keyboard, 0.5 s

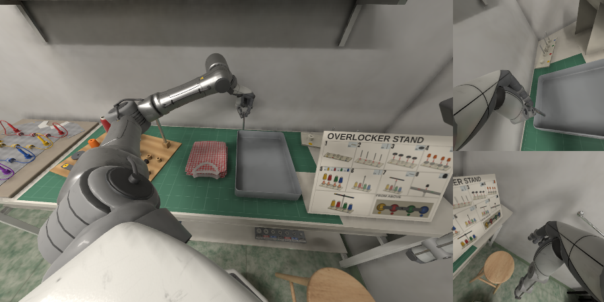R 311 231 46, 0 100 0, 99 0 -10, 104, tips 9 -10 133, 25 112 135, 7 113 135, -11 113 131. L 80 361 605, 4 100 2, -90 5 -42, 0, tips 17 -40 134, 18 -59 135, 7 -48 68, -11 -46 61. Base. Camera 554, 0 70 71, 100 0 0

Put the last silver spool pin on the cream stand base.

B 36 13 -11.3
